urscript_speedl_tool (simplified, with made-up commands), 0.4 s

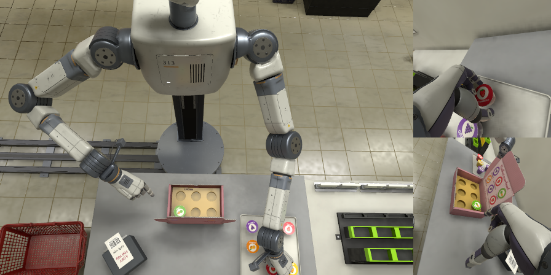R -220 1024 216, 0 100 0, 89 0 -46, 72, tips 15 -12 123, 15 106 124, 6 44 75, -10 40 66, -21 39 60. L 296 1150 -67, -8 99 -8, -71 0 70, 38, tips 15 -10 124, 15 -82 125, 6 -43 74, -10 -40 66, -21 -39 59. Base. Camera 1987, 3 92 38, 100 -4 0

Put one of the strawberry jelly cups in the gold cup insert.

right: speedl(in_tool([0.000, 0.000, 0.000, 0.00, 0.00, 0.00]), a=5)
right: rq_move(65)
right: set_thumb([0.000, 0.000, 0.000])
right: set_index([0.000, 0.000, 0.000])
right: set_middle([0.000, 0.000, 0.000])
right: set_ring([0.000, 0.000, 0.000])
right: set_little([0.000, 0.000, 0.000])
left: speedl(in_tool([0.000, 0.000, 0.000, 0.00, 0.00, 0.00]), a=5)
left: rq_move(178)
left: set_thumb([0.000, -0.017, 0.000])
left: set_index([0.000, 0.018, 0.000])
left: set_middle([0.000, 0.000, 0.000])
left: set_ring([0.000, 0.000, 0.000])
left: set_little([0.000, 0.000, 0.000])
set_base([0.000, 0.000, 0.000])
